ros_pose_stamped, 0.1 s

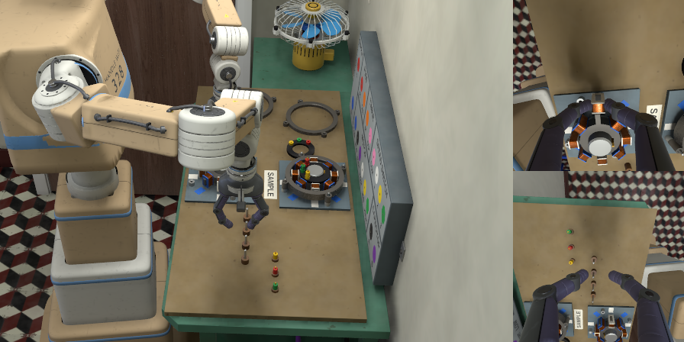R 342 -272 986, 0 0 -100, -99 14 0, 30, tips 0 -23 146, 0 23 146. L 345 121 896, 1 0 -100, 98 -18 1, 14, tips 0 15 145, 0 -16 146. Base. Camera 220 -1295 2049, 11 74 -66, 99 -12 3
right_pose: {position: {x: 0.3418, y: -0.2723, z: 0.9861}, orientation: {x: -0.654, y: 0.756, z: 0.001, w: 0.000}}
right_gripper: {position: 0.0296}
right_thumb: {thumb_x: 0.0000, thumb_y: -0.0233, thumb_z: 0.1455}
right_index: {index_x: 0.0000, index_y: 0.0229, index_z: 0.1461}
left_pose: {position: {x: 0.3450, y: 0.1213, z: 0.8957}, orientation: {x: 0.769, y: 0.639, z: 0.003, w: 0.001}}
left_gripper: {position: 0.0143}
left_thumb: {thumb_x: 0.0000, thumb_y: 0.0152, thumb_z: 0.1451}
left_index: {index_x: 0.0000, index_y: -0.0157, index_z: 0.1455}
base: {forward: 0.0000, left: 0.0000, turn_left: 0.000}

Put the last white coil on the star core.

right_pose: {position: {x: 0.3419, y: -0.2719, z: 0.9862}, orientation: {x: -0.654, y: 0.756, z: 0.001, w: 0.000}}
right_gripper: {position: 0.0299}
right_thumb: {thumb_x: 0.0000, thumb_y: -0.0241, thumb_z: 0.1459}
right_index: {index_x: 0.0000, index_y: 0.0237, index_z: 0.1465}
left_pose: {position: {x: 0.3409, y: 0.1162, z: 0.8854}, orientation: {x: 0.758, y: 0.652, z: -0.001, w: 0.001}}
left_gripper: {position: 0.0003}
left_thumb: {thumb_x: 0.0000, thumb_y: -0.0088, thumb_z: 0.1328}
left_index: {index_x: 0.0000, index_y: 0.0194, index_z: 0.1258}
